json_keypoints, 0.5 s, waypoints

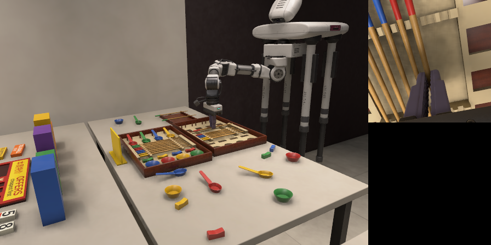R 831 47 51, -1 -1 -100, -19 -98 1, 6. Base. Camera 1749 1029 492, -57 -77 -30, -79 61 -4
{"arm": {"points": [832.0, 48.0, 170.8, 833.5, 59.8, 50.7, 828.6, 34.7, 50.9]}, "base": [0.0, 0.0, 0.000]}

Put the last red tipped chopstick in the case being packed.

{"arm": {"points": [832.0, 48.3, 154.3, 835.0, 67.4, 34.2, 827.3, 27.6, 34.5]}}
